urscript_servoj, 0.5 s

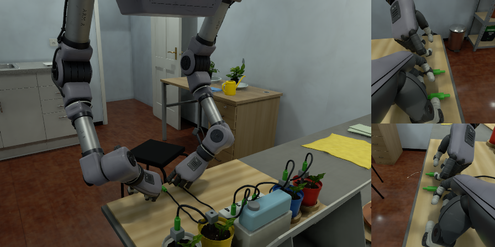R joints -33 6 77 -135 70 93, 13 -114 35, -52 1 -85, 23 96 -13, 20, tips 16 22 109, 23 70 109, 5 44 74, -11 40 66, -27 38 60. L joints -33 -6 77 -148 68 94, 14 21 34, -51 0 -86, -22 97 13, 19, tips 15 -23 108, 23 -69 109, 5 -43 74, -11 -40 66, -27 -38 59. Torso joints 654. Base. Camera 722 -454 541, -77 55 -32, 58 82 1
servoj([-0.5761, 0.0986, 1.3502, -2.3619, 1.2274, 1.6167]) # right
rq_move(203) # right
set_thumb([0.016, 0.022, 0.109]) # right
set_index([0.023, 0.070, 0.109]) # right
set_middle([0.005, 0.044, 0.074]) # right
set_ring([-0.011, 0.040, 0.066]) # right
set_little([-0.027, 0.038, 0.060]) # right
servoj([-0.5698, -0.1043, 1.3450, -2.5788, 1.1941, 1.6422]) # left
rq_move(205) # left
set_thumb([0.015, -0.023, 0.108]) # left
set_index([0.023, -0.069, 0.109]) # left
set_middle([0.005, -0.043, 0.074]) # left
set_ring([-0.011, -0.040, 0.066]) # left
set_little([-0.027, -0.038, 0.059]) # left
set_torso([0.654])
set_base([0.000, 0.000, 0.0000])

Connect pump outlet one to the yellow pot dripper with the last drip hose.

servoj([-0.5761, 0.0984, 1.3509, -2.3633, 1.2277, 1.6173]) # right
rq_move(202) # right
set_thumb([0.016, 0.023, 0.109]) # right
set_index([0.023, 0.071, 0.110]) # right
set_middle([0.005, 0.044, 0.073]) # right
set_ring([-0.011, 0.041, 0.066]) # right
servoj([-0.5697, -0.1039, 1.3443, -2.5770, 1.1937, 1.6413]) # left
set_index([0.023, -0.070, 0.109]) # left
set_middle([0.005, -0.044, 0.073]) # left
set_base([0.000, 0.002, 0.0000])
